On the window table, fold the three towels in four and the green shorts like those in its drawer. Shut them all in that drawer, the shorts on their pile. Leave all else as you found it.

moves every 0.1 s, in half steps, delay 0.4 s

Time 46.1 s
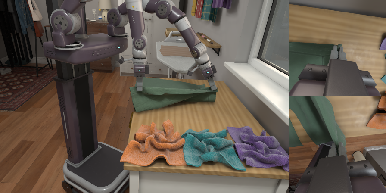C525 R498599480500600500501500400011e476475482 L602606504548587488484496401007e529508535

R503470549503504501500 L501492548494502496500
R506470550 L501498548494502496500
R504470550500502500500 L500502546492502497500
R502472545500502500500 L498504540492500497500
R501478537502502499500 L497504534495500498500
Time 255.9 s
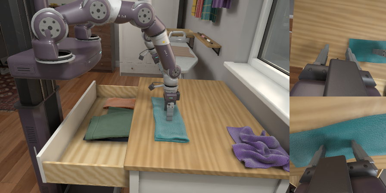C525 R534627464500600500500500400086e498511451 L536593529547588504492509401056e490475525

hold
hold
hold
L498498496
hold
hold
hold
R497504499
R497508499
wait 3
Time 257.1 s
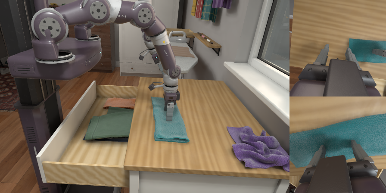C525 R534627464500600500500500400086e498511451 L536593528547588504492509401056e490475525

hold
R497506497
hold
hold
R497506499500500500490
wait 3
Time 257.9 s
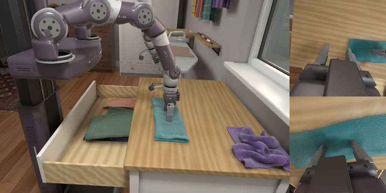C525 R534628464500600500500500400086e498512451 L536593528547588504492509401056e490475525

R497506497500500500490
R497506497500500500490
R497506499500500500490
R497506499500500500490
R497506497500500500490
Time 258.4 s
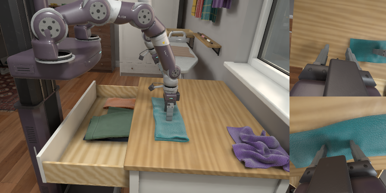C525 R535628464500600500500500400076e498512451 L536593528547588504492509401056e490475525

hold
R497506497501500502490
R497506497501500502490
hold
hold
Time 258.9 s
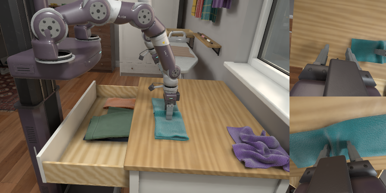C525 R535628464500600500500500400058e498512451 L536593528547588504492509401056e490475525

R497506499500500500490
R497506499500500500490
R496506500500500500490
R496506500500500500490
R497506497500500500496
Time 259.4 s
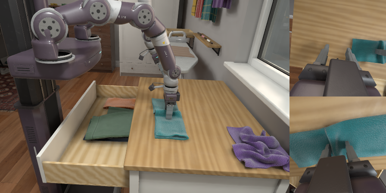C525 R535628464500600500500500400048e498512451 L536593528547588504492509401056e490475525

R497506497
R497506499500500500490
R497506497500500500490
R497506497500500500490
hold
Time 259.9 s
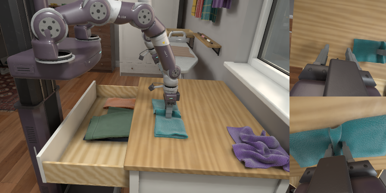C525 R535628464500600500500500400031e498512451 L536593528547588504492509401056e490475525

R497506499500500500490
R497506499500500500492
R497506497500500500493
R497506497501500502493
R497506497501500502494
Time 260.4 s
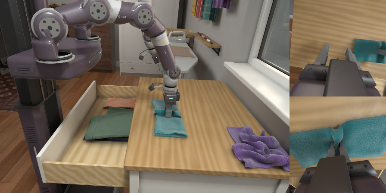C525 R535628464500600500500500400017e498512451 L536593528547588504492509401056e490475525

R497506497500500500494
R497506497500500500494
hold
hold
R497490497
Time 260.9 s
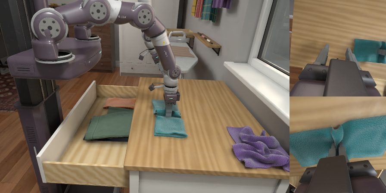C525 R535628464500600500501500400012e498512451 L536593528547588504492509401056e490475525

R495470498
R497448499
R498432501
R497426499
R497426497
R497426497
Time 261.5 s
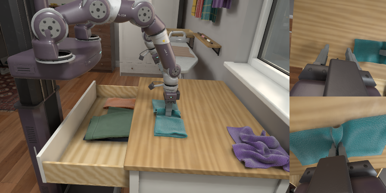C525 R534625463500600500501500400011e498509451 L537593528547588504492509401056e490475525

R497428497
R497428497
R497428497
R497426497
R496428495
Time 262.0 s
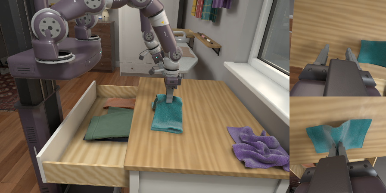C525 R534606463500600500501500400011e494492449 L536593528547588504492509401056e490475525

R500438489500492500500
R502452484500484500500
R504474479500478500500
R502492475500476500500
R502498475500476500500
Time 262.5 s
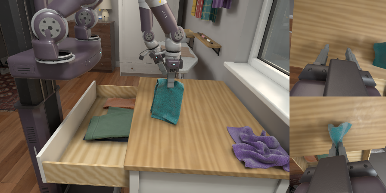C525 R533586463500600500501500400011e488478447 L536593528547588504492509401056e490475525

R504498474500474500500
R505498476500474500500
R503498477497474499500
R502498475497474499500
R503496477500476500500
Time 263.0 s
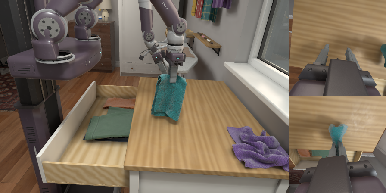C525 R535580457500600500520500402011e486474443 L537593528547588504492509401056e490475525

R503496477500476500500
R503498477500474500500
R503498477500474500500
R503498477500476500500
R502498475500476500500
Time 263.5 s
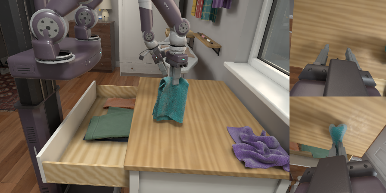C525 R536580451500600500543500410011e487474439 L536593528547588504492509401056e490475525

R502498475500474500500
R503498477499474498500
R502500480499478498500
R499500487500486500500
R498498494
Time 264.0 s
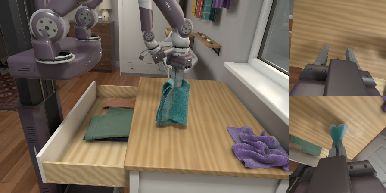C525 R538580445500600500563500422010e488474436 L536593528547588504492509401056e490475525

hold
hold
hold
R497498497500498500500
R498500490500488500500
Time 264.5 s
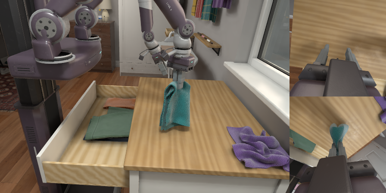C525 R538580441500600500574500433010e488474434 L536593528547588504492509401056e490475525

R498502481500480500500
R499502478500476500500
R499500478500474500500
R499500477500474500500
R499502477500476500500
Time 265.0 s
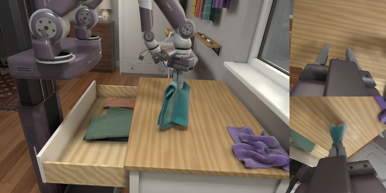C525 R538580440500600500577500436010e488474433 L536593528547588504492509401056e490475525

R499502478499476498500
R499502478499474498500
R499502477500474500500
R499502477498476501500
R501500476498476501500
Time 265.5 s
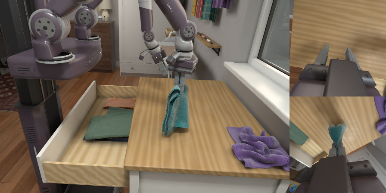C525 R539581434500600500589501455010e489475430 L536593528547588504492509401056e490475525

R499502478499474498500
R493506479499474498500
R482510479499478498500
R464520487500484496500
R446528497499490494500
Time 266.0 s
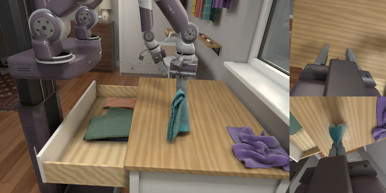C525 R539582428499600500597501477010e489475426 L536593528547588504492509401056e490475525

R437532501500496496500
R435532502500498496500e496492502 Le500502500
R435530502499500494500
R436526503499500494500
R434526504500500496500
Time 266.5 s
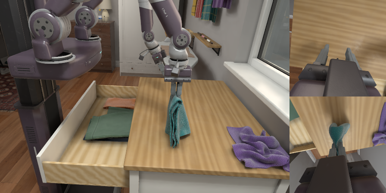C525 R532587424503600500600497494010e488474424 L536593528547588504492509401056e490475525

R434526502500500496500
R435530502499500494500
R440534502
R442540503500498496500
R447544503
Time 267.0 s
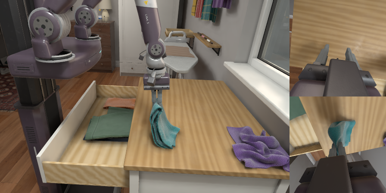C525 R515595425508600500600492494010e485472425 L536593528547588504492509401056e490475525

R453542503500500496500
R459536500
R468526501
R477516501
R487508499
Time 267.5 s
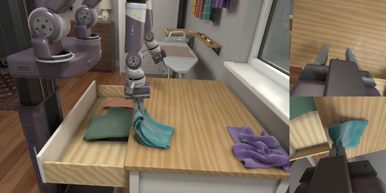C525 R499606426512599500599488495010e487479426 L536593528547588504492509401056e490475525

R496502500501500497500
hold
hold
hold
hold
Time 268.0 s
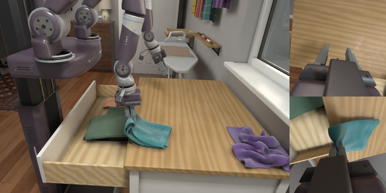C525 R492612426513599500599487494010e490486426 L536593528547588504492509401056e490475525

hold
R500498500
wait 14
R487506501
R477516503500500500500
R467524505e517530508 Le498500501
R457528507501500502500
R455530506501500502500
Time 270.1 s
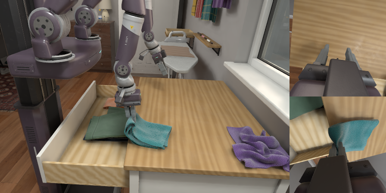C525 R492612426514599501599486494010e490486426 L536593528547588504492509401056e490475525

R455532506501500502500
R455532506501500502500
R455534506
R456536504500500504500
R460536504500500504500
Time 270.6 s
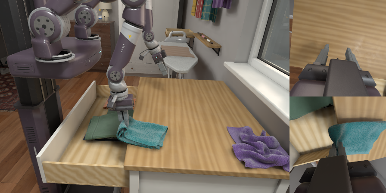C525 R483619428512599501599488494010e493495428 L537593528547588504492509401056e490475525

R462538503500500504500
R461540501
R461540501502500504500
R463540501
R464540502499500503500
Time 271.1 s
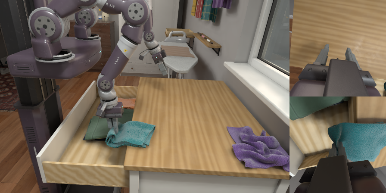C525 R472629429510600501599491494010e494508432 L536593528547588504492509401056e490475525

R464540502500500504500
R463540501500500504500
R463540501500498504500
R464540502500500504500
R464540502500500504500
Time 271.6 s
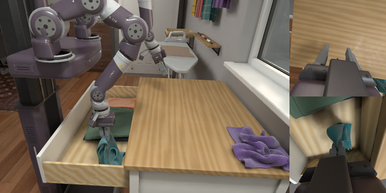C525 R462641430506600501600494494010e493524435 L536593528547588504492509401056e490475525

R463538501500500504500
R461536501500500504500
R461530501
R466524502
R472516501
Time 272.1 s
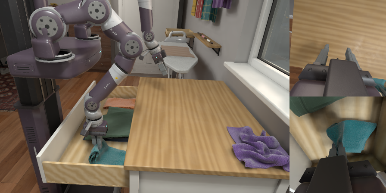C525 R453653431503600500600498494010e489538439 L536593528547588504492509401056e490475525

R480510500501498502500
R489504500
hold
hold
hold
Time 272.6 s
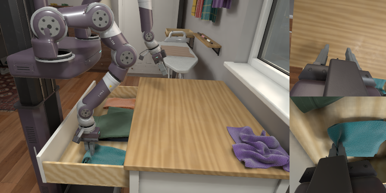C525 R444661431501600500600499494010e483548445 L536593528547588504492509401056e490475525

R494498501500500500510
R489498500500500500530
R485498500
R481496502500500500510
R477494501
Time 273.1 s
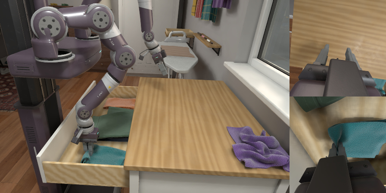C525 R442661431500600500600500494013e482549445 L536593528547588504492509401056e490475525

R472490501
R470484502e470504552
R475480502e469500555
R483486501e480500535
R492494501500500500503e499508518 Le506498498
